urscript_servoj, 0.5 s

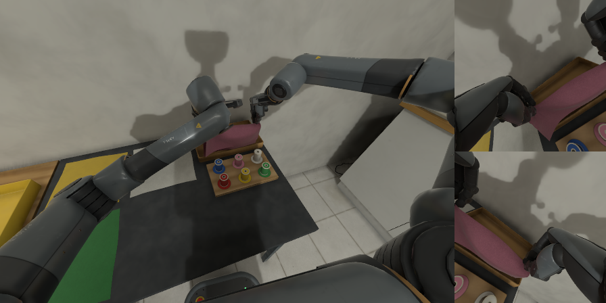R joints 87 80 -90 95 -97 46 -147, 622 -236 152, 0 -1 -100, 99 11 0, 0, tips 16 40 122, 24 47 124, 6 47 123, -14 43 56. L joints 58 19 -52 98 24 -100 72, 600 -44 156, 0 1 -100, -99 -11 0, 0, tips 19 -46 121, 25 -62 124, 6 -48 123, -14 -43 56. Torso joints 617. Base. Head -12 48. Camera 127 -16 554, 65 -14 -74, -21 -98 0
servoj([1.5167, 1.4035, -1.5661, 1.6566, -1.6858, 0.8071, -2.5601]) # right
rq_move(255) # right
set_thumb([0.016, 0.040, 0.122]) # right
set_index([0.024, 0.047, 0.124]) # right
set_middle([0.006, 0.047, 0.123]) # right
set_ring([-0.014, 0.043, 0.056]) # right
servoj([1.0148, 0.3329, -0.8997, 1.7032, 0.4154, -1.7518, 1.2544]) # left
rq_move(255) # left
set_thumb([0.019, -0.046, 0.121]) # left
set_index([0.025, -0.062, 0.124]) # left
set_middle([0.006, -0.048, 0.123]) # left
set_ring([-0.014, -0.043, 0.056]) # left
set_torso([0.617])
set_base([0.000, 0.000, 0.0000])
set_head([-0.2079, 0.8391])

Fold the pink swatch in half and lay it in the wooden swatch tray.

servoj([1.5035, 1.4081, -1.6219, 1.6972, -1.7451, 0.7479, -2.4950]) # right
rq_move(254) # right
set_thumb([0.021, 0.067, 0.109]) # right
set_index([0.023, 0.031, 0.116]) # right
set_middle([0.006, 0.035, 0.116]) # right
set_ring([-0.013, 0.043, 0.056]) # right
servoj([0.9592, 0.3341, -0.9472, 1.7241, 0.3682, -1.7286, 1.2848]) # left
set_thumb([0.021, -0.068, 0.109]) # left
set_index([0.024, -0.048, 0.119]) # left
set_middle([0.006, -0.038, 0.116]) # left
set_ring([-0.013, -0.042, 0.057]) # left
set_base([0.000, 0.000, -0.0003])
set_head([-0.2067, 0.8388])
